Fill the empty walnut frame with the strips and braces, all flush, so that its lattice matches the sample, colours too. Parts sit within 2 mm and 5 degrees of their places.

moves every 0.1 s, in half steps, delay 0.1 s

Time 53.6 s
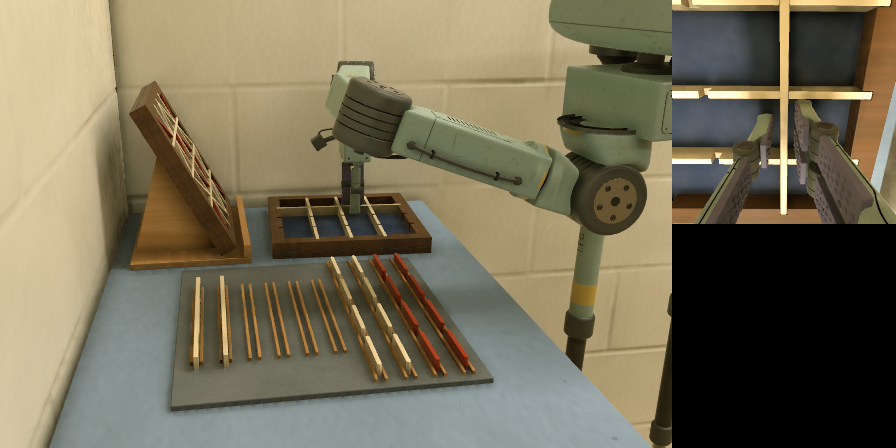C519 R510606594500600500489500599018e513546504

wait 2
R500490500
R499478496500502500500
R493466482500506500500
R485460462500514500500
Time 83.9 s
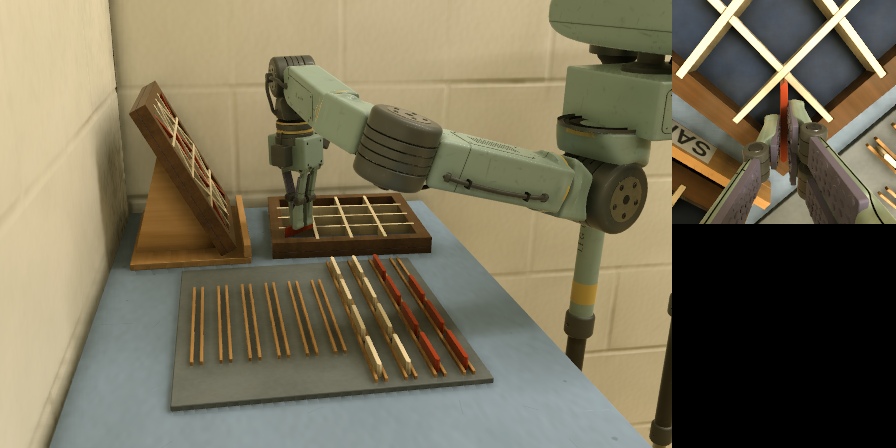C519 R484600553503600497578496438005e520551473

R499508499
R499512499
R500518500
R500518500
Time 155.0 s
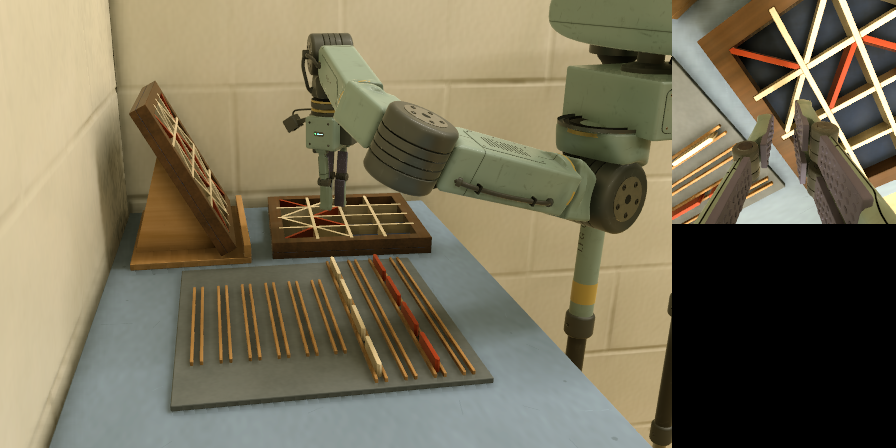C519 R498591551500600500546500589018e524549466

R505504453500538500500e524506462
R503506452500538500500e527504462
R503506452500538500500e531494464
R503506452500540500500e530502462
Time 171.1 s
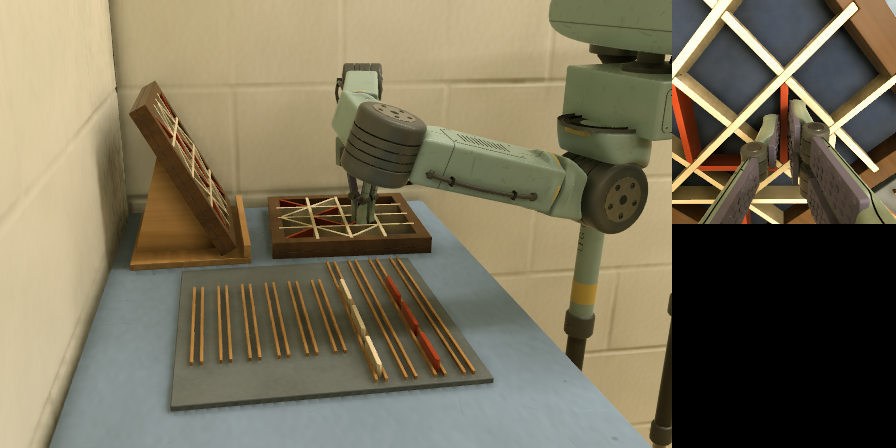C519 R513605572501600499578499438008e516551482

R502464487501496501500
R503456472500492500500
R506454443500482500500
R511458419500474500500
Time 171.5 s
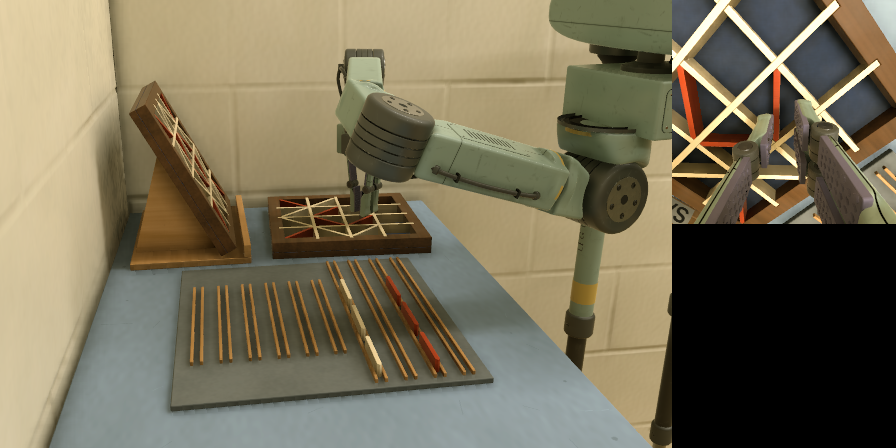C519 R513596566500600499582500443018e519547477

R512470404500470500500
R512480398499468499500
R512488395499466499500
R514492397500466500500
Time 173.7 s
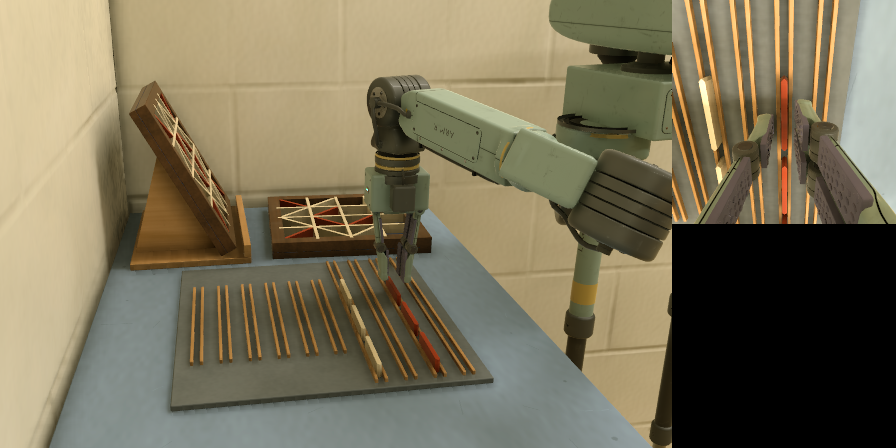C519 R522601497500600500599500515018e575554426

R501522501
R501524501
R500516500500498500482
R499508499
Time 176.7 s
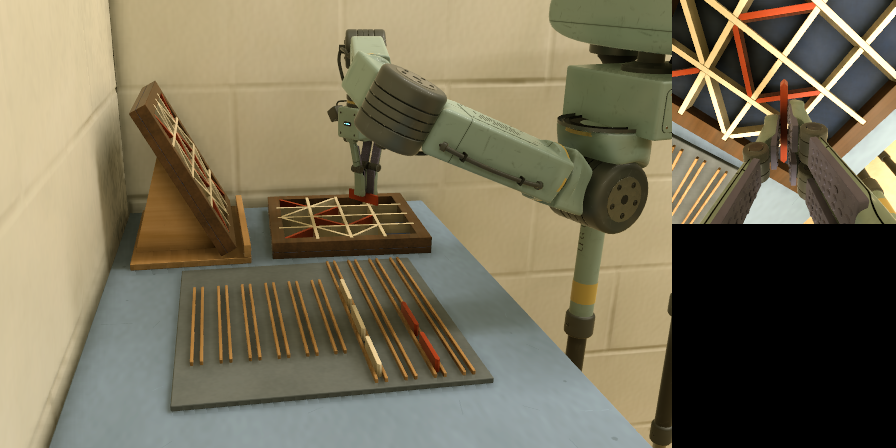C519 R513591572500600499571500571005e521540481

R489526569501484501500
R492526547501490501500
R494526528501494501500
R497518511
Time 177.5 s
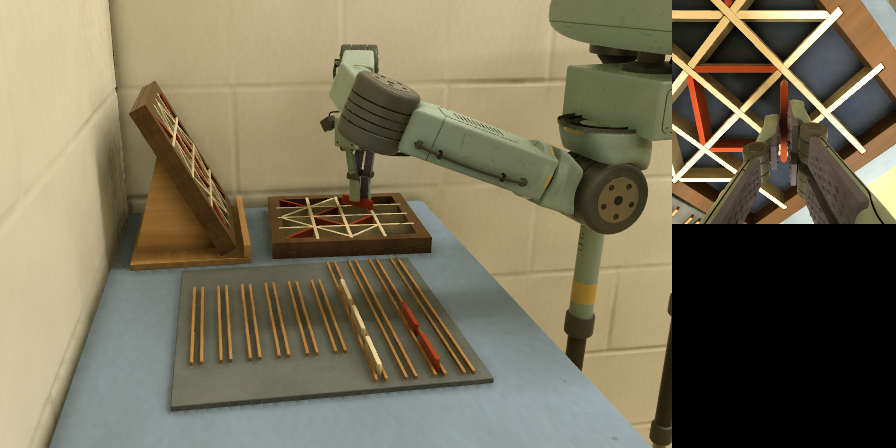C519 R511598587500600500563500578005e515544497

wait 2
R499506501501498499500
R496512501503498497500
R497514500
R499510499
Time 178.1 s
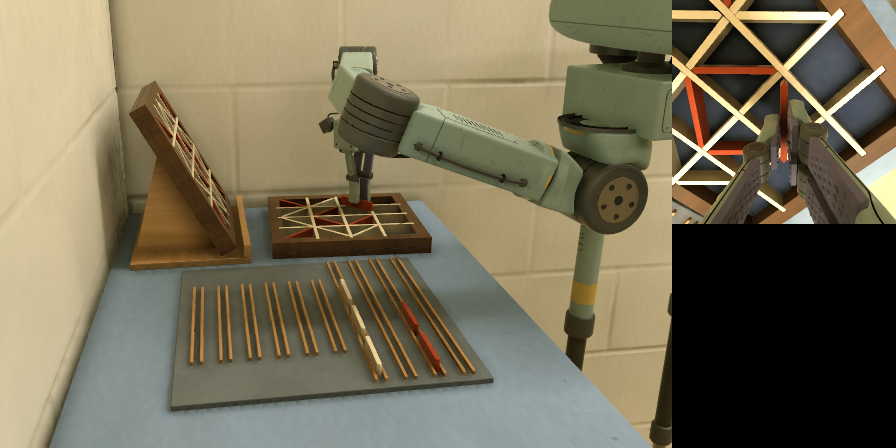C519 R511600587501600501562498579005e514545496

R501506499
R501506499
R501512499
R500518500
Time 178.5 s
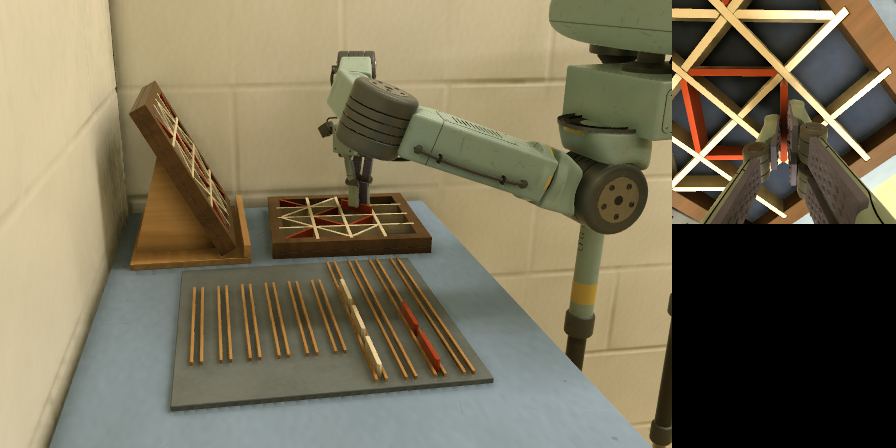C519 R511601586501600501562498579005e514546496

R499518501
R499514501
R500508500
hold
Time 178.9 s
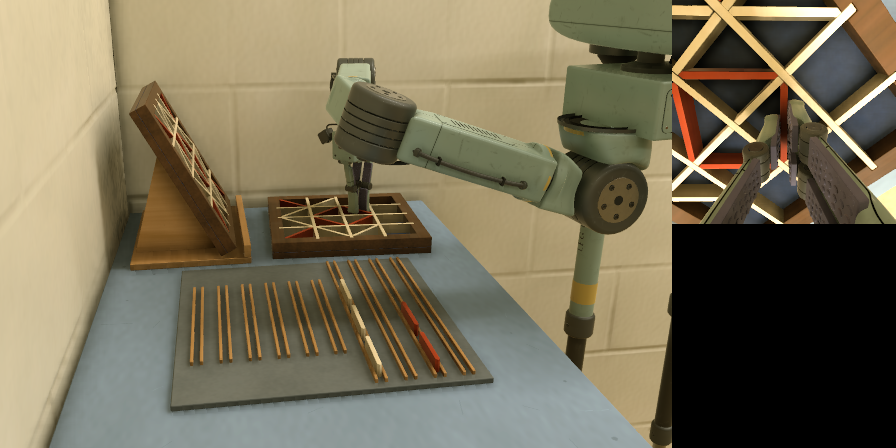C519 R511604587501600501562498579005e514547496

hold
R500502500500500500510
R500502500500500500503
hold
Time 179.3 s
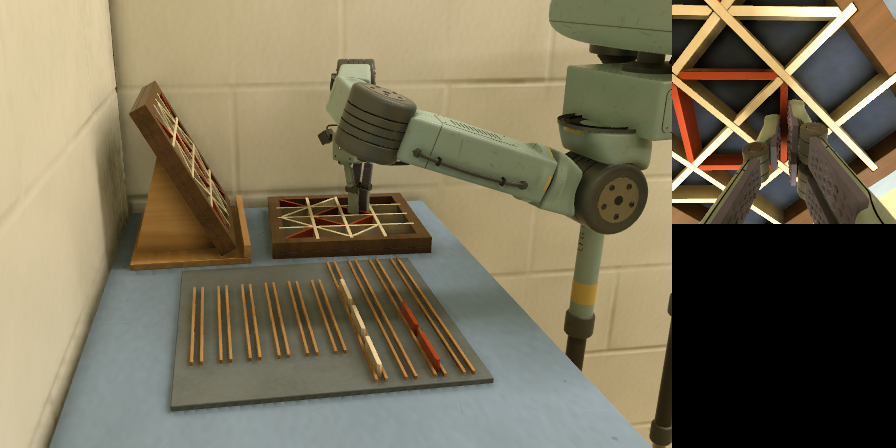C519 R511605587501600501562498579008e514547496

hold
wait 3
R500490500
R500478497500500500510
R499464484500504500500
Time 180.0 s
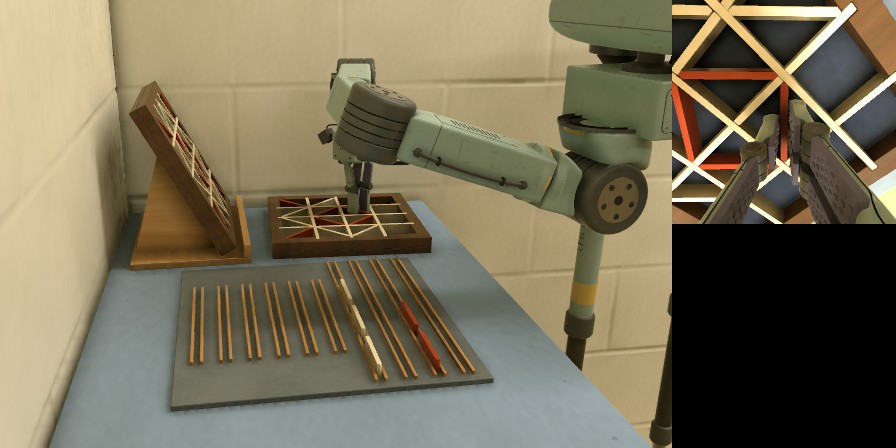C519 R511602586501600501562498579010e514546496

R498458466500508500500
R495456435500514500500
R492460409500520500500
R494470394500524500500
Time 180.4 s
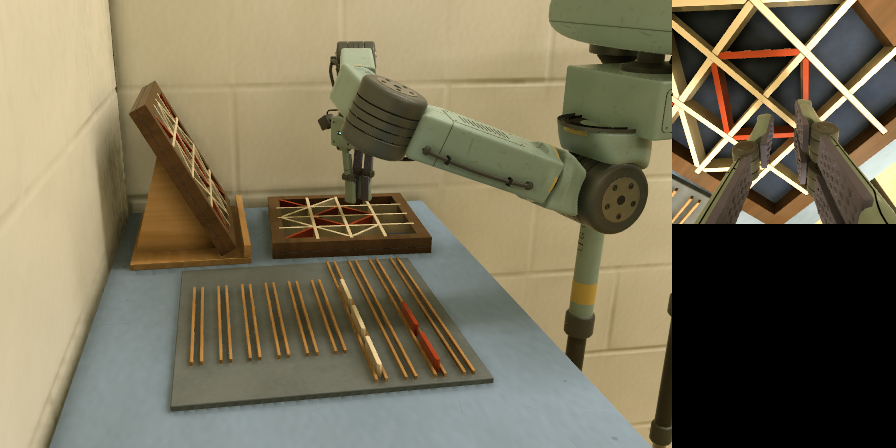C519 R510594574501600501569498572018e518544484

R494482391500526500500e532520407
R493488390497526500500e535526407
R493492390497526500500
R493496390499526501500e556510409
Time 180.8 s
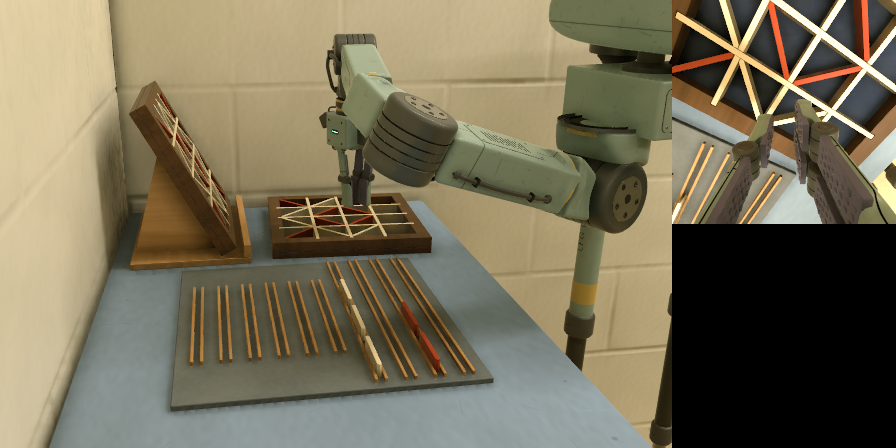C519 R508591552501600501581499558018e525548464

R493500390500526500500e567502412
R491502388499526499500e570504417
R493506390497526500500e576498426
R493508392497526500500e576504431
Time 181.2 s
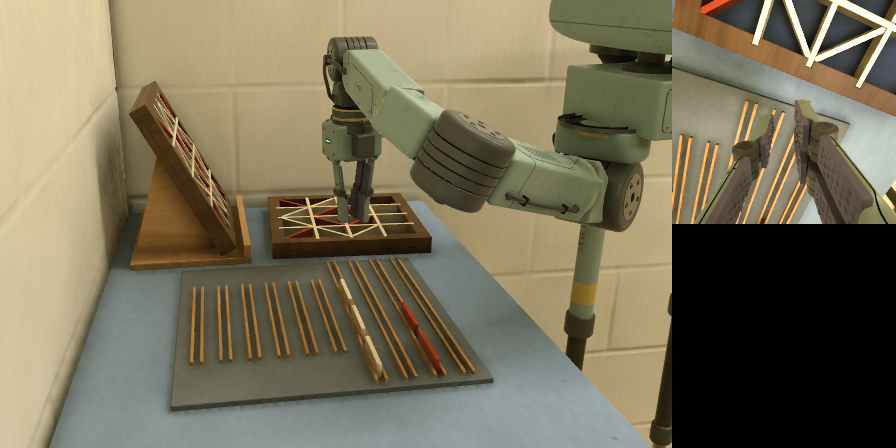C519 R506591529500600501591499542018e540549447

R495512392497524500500e580500439
R493516392499524499500e580508441
R493520395500524500500e575512451
R492524409499522501500e570502463
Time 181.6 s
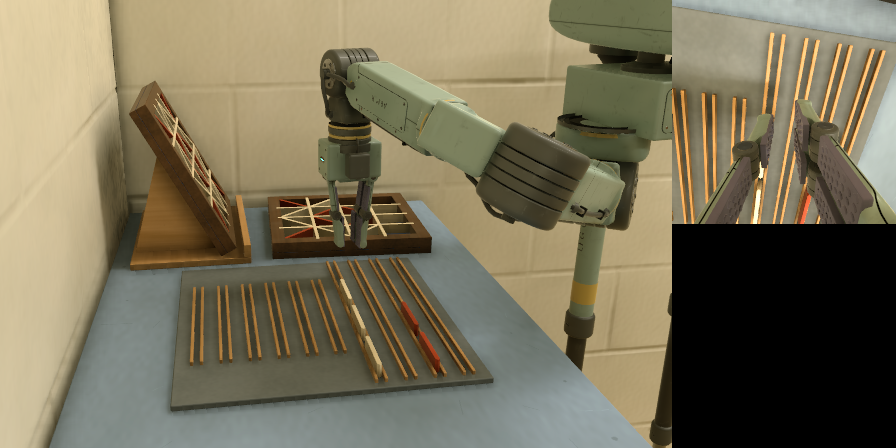C519 R505594507500600501597499526018e557551434

R495528426499518501500e558496474
R498526452497512500500e534504483
R499524470
R497518486
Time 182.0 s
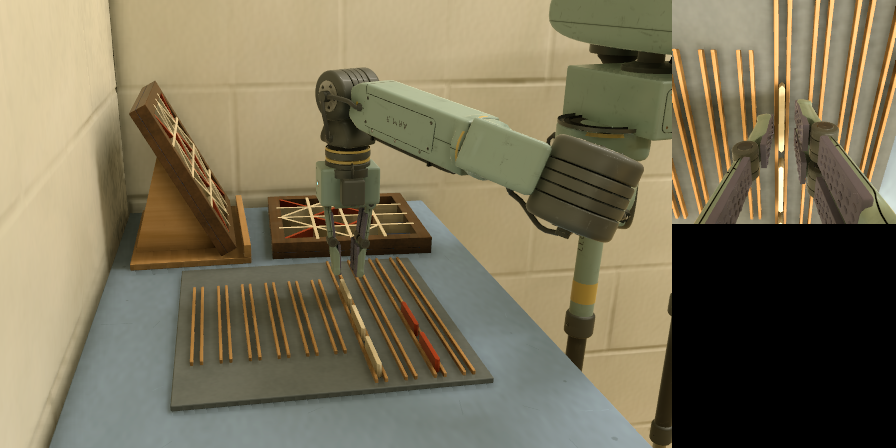C519 R504599495500600500599500517018e565552430

R499510496500502500500
R500504500
hold
hold
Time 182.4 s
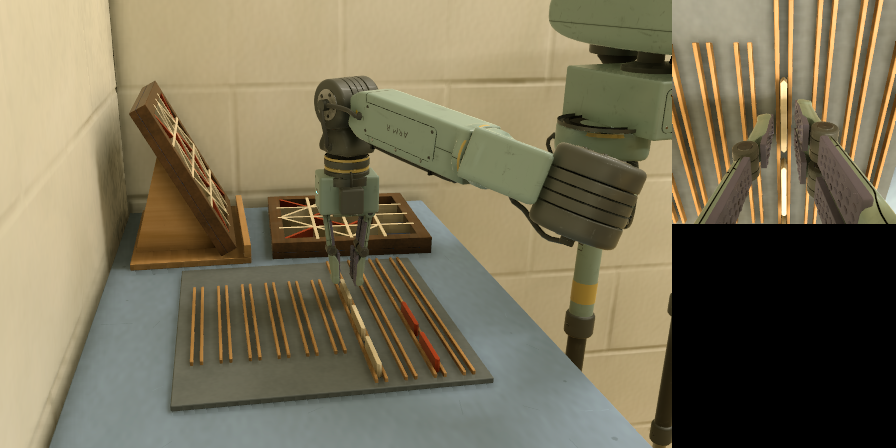C519 R504601495500600500599500516018e565553429

R500512500
R500522500
R500522500
R500516500500500500482
hold
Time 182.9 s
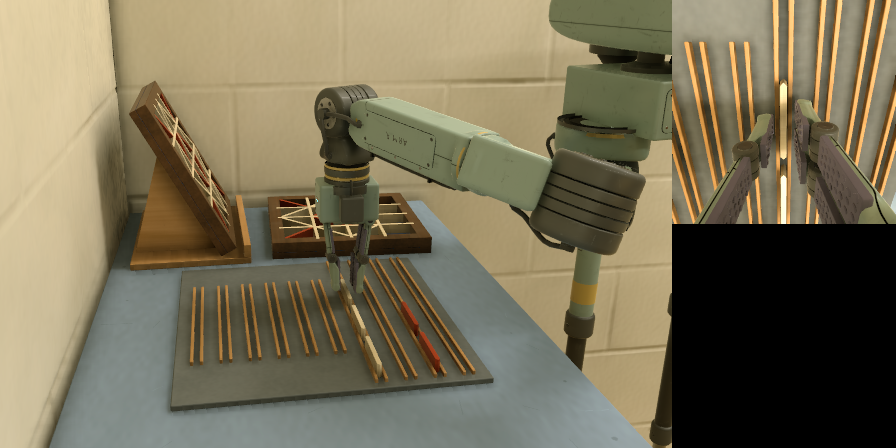C519 R504605495500600500599500516018e565555429

R500504500
hold
hold
hold
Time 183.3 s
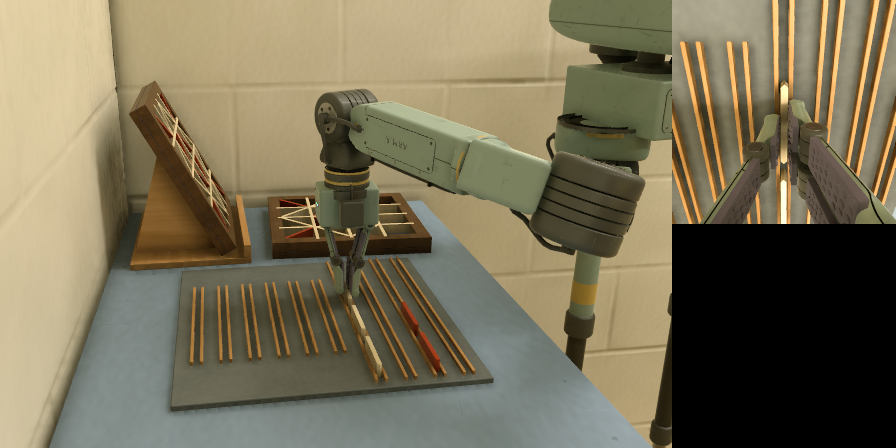C519 R504605495500600500599500516006e565555429

hold
R500490500
R500478500
R500464511500508500500
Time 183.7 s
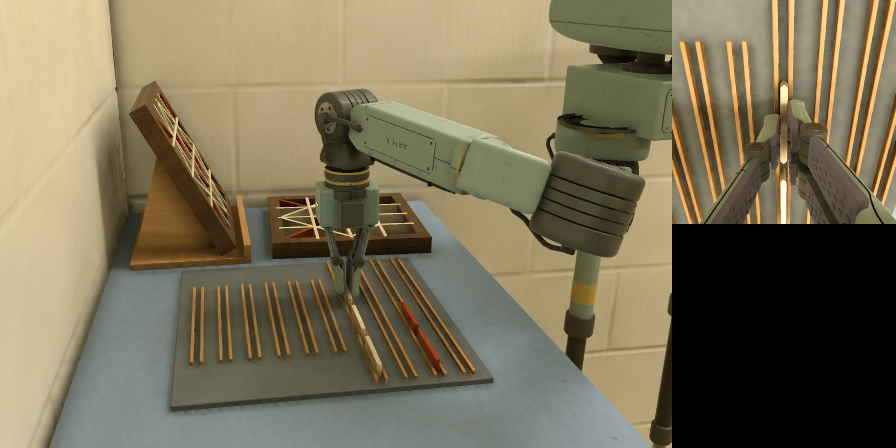C519 R504604495500600500599500516005e565554429

R501456527500516500500
R502458545500528500500
R502464557500536500500
R501474561500540500500
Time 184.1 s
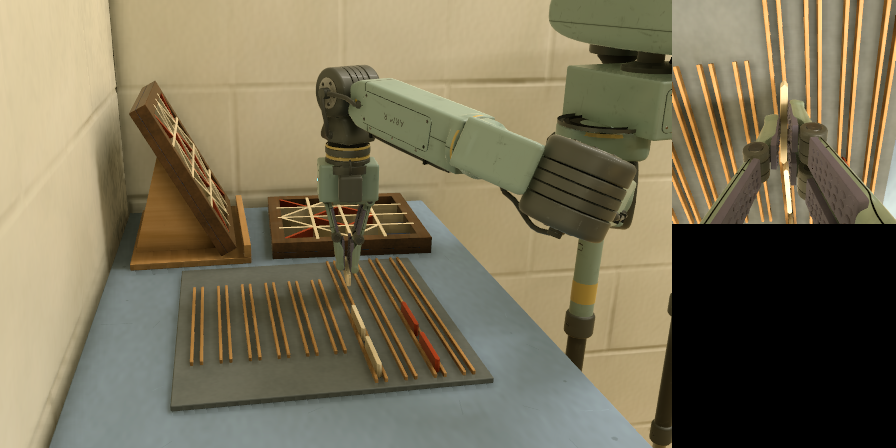C519 R505596501500600500600500501005e560550433

R502478562500540500500
R502484562500540500500
R504486564500540500500
R502488565500542500500
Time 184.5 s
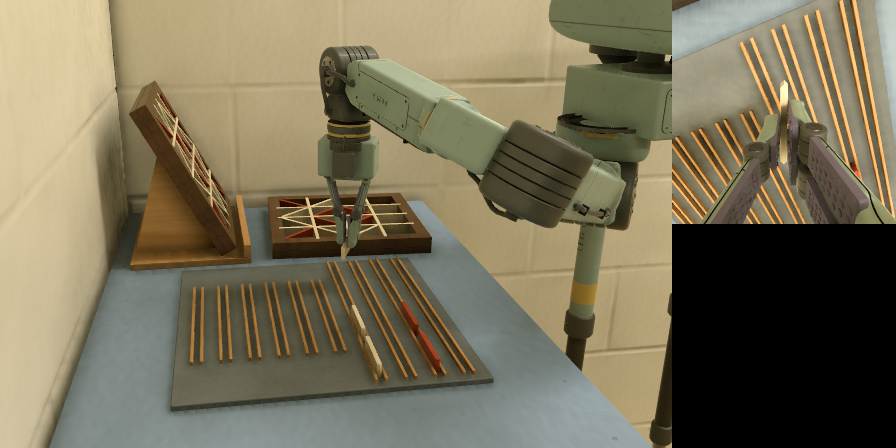C519 R505591514500600500596500473005e550549439

R504490564500542500500
R502492562500540500500
R504494564500540500500
R504494564500540500500
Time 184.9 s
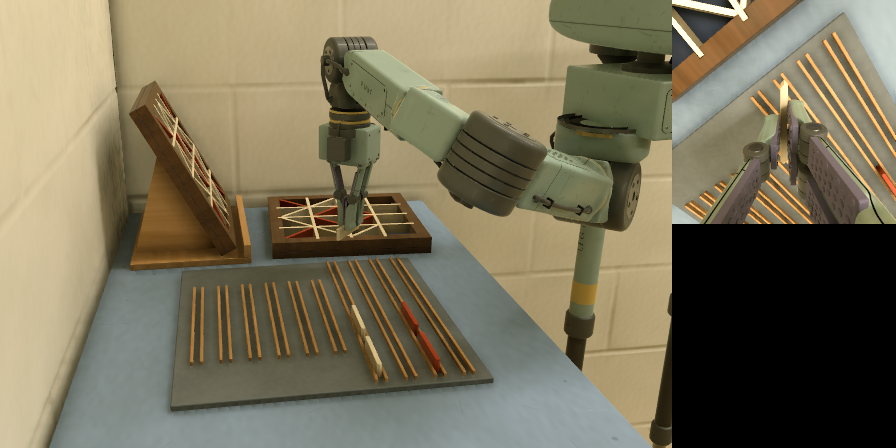C519 R506590525500600499586500449005e542548445

R502496562501540499500
R502496562501540499500
R502498562500540500500
R502498562501540501500
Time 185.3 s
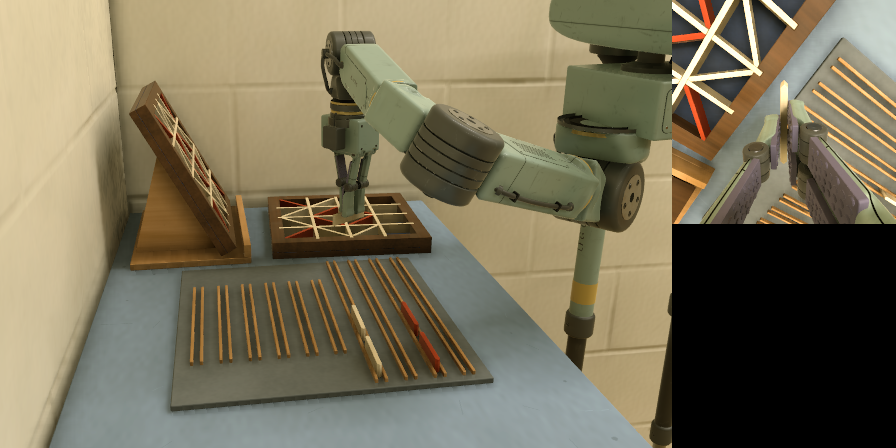C519 R506589539500600499568499427005e532548455

R502498562501540501500
R502500562500540500500
R502500562500540500500
R502502562500540500500
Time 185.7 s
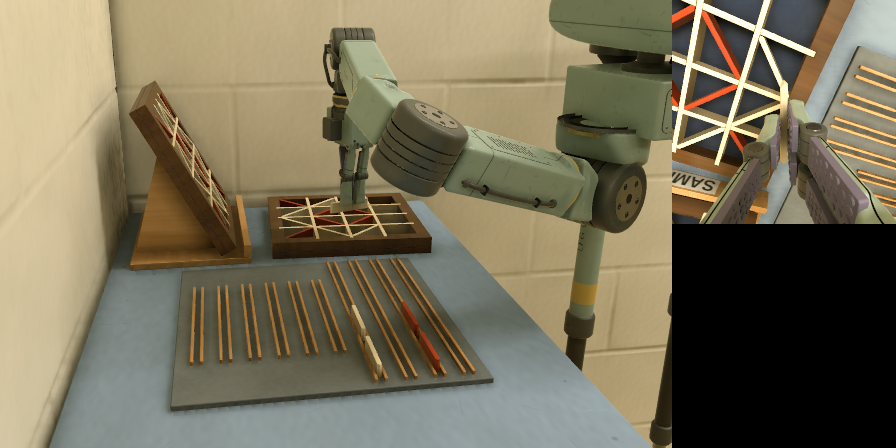C519 R507588553500600499541499409005e523548469

R502502562500540500500
R504504564500540500500e482480554
R504504561501540501500e490474549
R504504561501540501500e485488551
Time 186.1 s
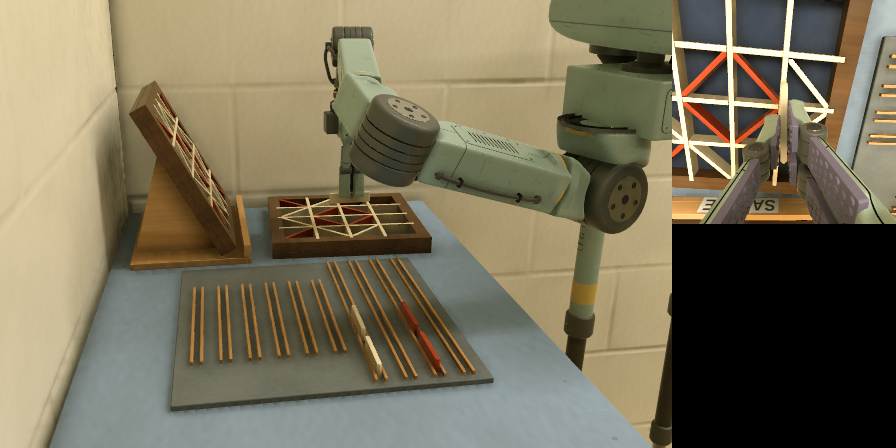C519 R507589566500600498513498401005e518546481

R502504562501540499500
R501506564501540499500
R502508562500540500500
R504510561501540501500
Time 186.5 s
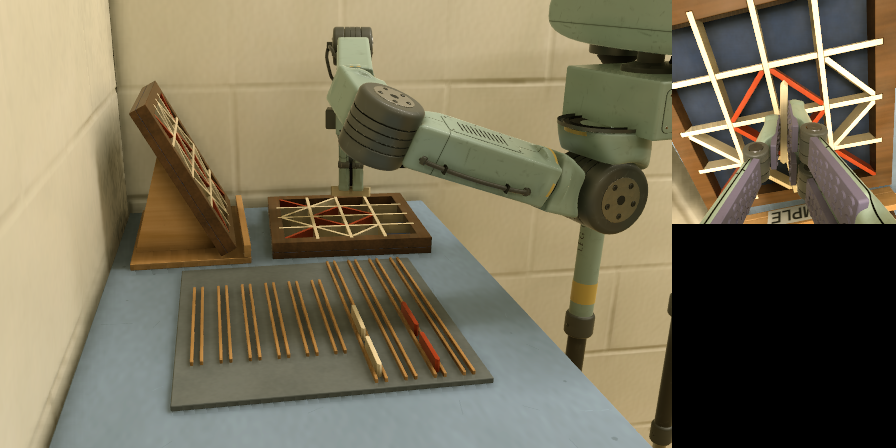C519 R508590579500600499483499401005e514547493

R504510561501540501500
R502512562500540500500
R504516561500538500500
R502518554500534500500
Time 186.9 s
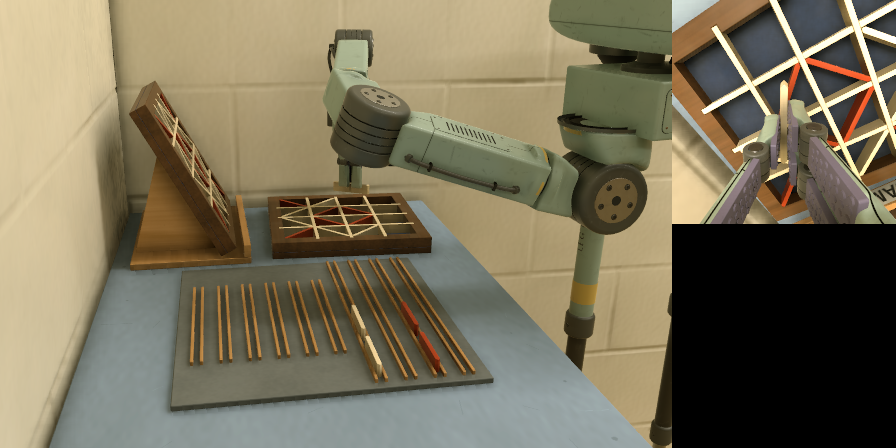C519 R509592592500600499456499410005e512550506

R501518544501528501500
R501520533501522501500
R503520523500514500500
R500514511500508500500
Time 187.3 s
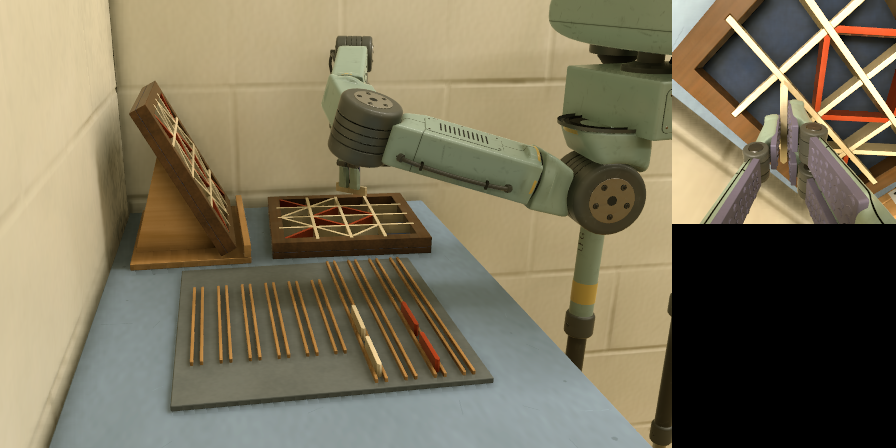C519 R509596601499600499440499420005e511553513

R500508506
hold
R500502500
hold
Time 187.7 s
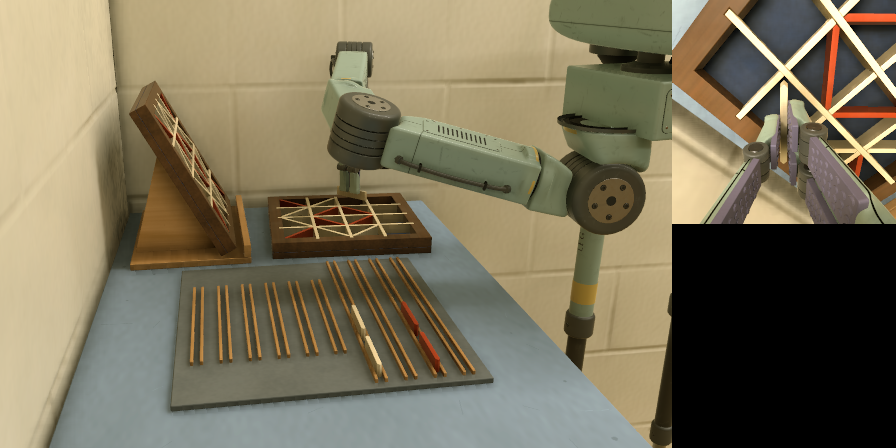C519 R509598602499600499438499422005e511553514

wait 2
R501506499
R503510497
R503512497
R501510499
